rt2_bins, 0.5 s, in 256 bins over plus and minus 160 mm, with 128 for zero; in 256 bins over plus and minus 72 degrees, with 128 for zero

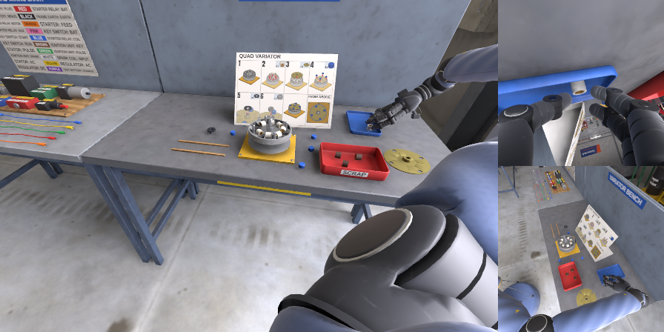R 375 -1018 40, 51 60 -61, -58 77 28, 27, tips 0 -26 176, 15 24 178, -15 24 178. Base. Head -43 39. Camera 114 -69 484, 57 -53 -63, -68 -73 0

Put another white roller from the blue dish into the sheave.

0 127 128 122 128 128 128 210 128 129 129 128 128 128 128 128 128 128 128 128 128 128
